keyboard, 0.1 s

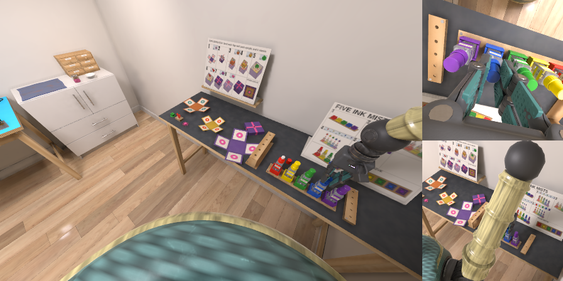R 456 492 266, 0 100 1, -78 -1 63, 18. Camera 623, 0 73 69, 100 0 0

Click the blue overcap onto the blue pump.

> f3 x18
